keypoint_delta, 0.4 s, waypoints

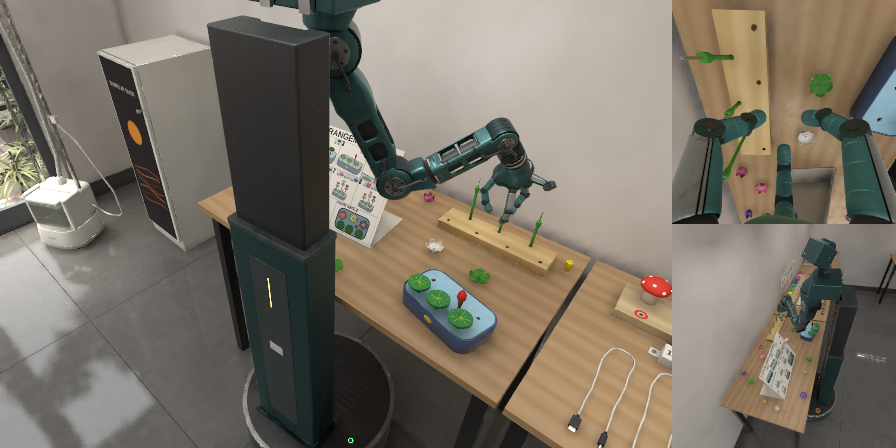R 450 674 947, -1 100 0, -94 -1 -33, 49, tips 0 -33 153, 28 16 152, -28 16 152. Base. Camera 845, 1 61 80, 100 -1 0

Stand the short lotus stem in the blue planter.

R553520588504499512502501492t500500500i501500500m500500500 B500500500
